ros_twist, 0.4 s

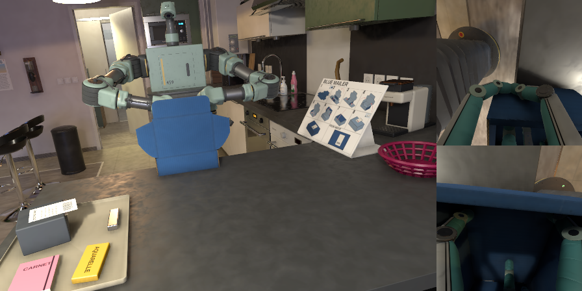R 429 -83 16, 0 0 -100, -89 45 0, 135, tips 0 -74 147, 66 39 146, -65 38 147. L 382 89 26, 0 0 -100, 83 55 0, 3, tips 0 8 142, 7 1 140, -12 -7 143. Base. Camera 1639 -142 451, -93 19 -30, 22 97 -9

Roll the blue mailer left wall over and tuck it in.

right_twist: {linear: {x: 0.098, y: -0.113, z: -0.002}, angular: {x: 0.00, y: -0.01, z: -0.08}}
right_gripper: {position: 0.134}
right_thumb: {thumb_x: 0.000, thumb_y: 0.000, thumb_z: 0.000}
right_index: {index_x: -0.003, index_y: -0.002, index_z: 0.000}
right_middle: {middle_x: 0.000, middle_y: 0.000, middle_z: 0.000}
left_twist: {linear: {x: 0.113, y: -0.111, z: 0.000}, angular: {x: 0.00, y: 0.01, z: -0.09}}
left_gripper: {position: 0.018}
left_thumb: {thumb_x: 0.000, thumb_y: 0.000, thumb_z: 0.000}
left_index: {index_x: 0.000, index_y: 0.000, index_z: 0.000}
left_middle: {middle_x: 0.000, middle_y: 0.000, middle_z: 0.000}
cmd_vel: {linear: {x: 0.000, y: 0.000}, angular: {z: 0.000}}
